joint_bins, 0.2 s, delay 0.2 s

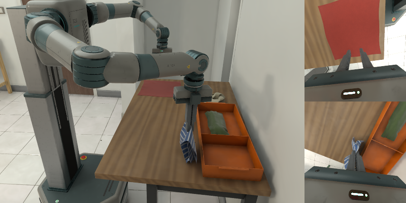R joints 82 47 -88 85 85 -85 112, 670 -346 130, -1 0 -100, 96 28 -1, 3. L joints 91 68 -113 117 -98 68 -40, 487 389 81, 0 -5 -100, -100 0 0, 36. Torso joints 772. Base. Camera 639 -1117 625, -13 88 -45, 99 14 -1

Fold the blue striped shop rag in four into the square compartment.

126 120 128 111 128 130 119 1 128 128 128 128 128 128 128 72 128 128 128 128
